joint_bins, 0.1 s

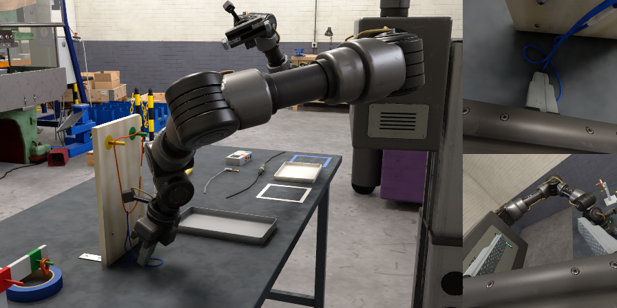R joints 60 41 -18 121 -60 38 -68, 410 -120 497, -19 98 -10, 91 14 -39, 110. L joints 82 39 -116 98 -39 -26 124, 579 255 16, 40 -12 -91, -29 -96 0, 0. Torso joints 820. Camera 170 1249 529, 20 -95 -25, -98 -20 0

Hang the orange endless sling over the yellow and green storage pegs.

128 128 128 128 128 128 128 255 128 128 128 128 128 128 128 0 128
